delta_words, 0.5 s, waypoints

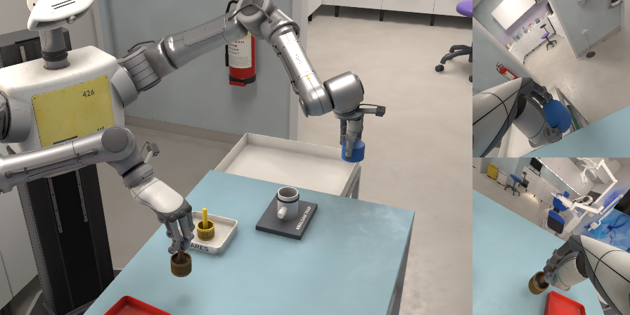R -137 758 971, 9 99 -6, 79 -11 -60, 0, tips 17 44 134, 25 58 135, 6 62 136, -11 55 131. L 284 753 1346, 0 100 0, -30 0 -95, 50, tips 13 -18 134, 26 -85 135, 7 -83 135, -11 -77 131. Base. Camera 911, -1 50 87, 100 2 0

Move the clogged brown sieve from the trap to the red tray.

R left 81 down 16 near 91 cw 8t498509496i499496499m500493497r500500500 L right 0 tipaway 0 close 15t505453483i496531492m500514497 B500500500
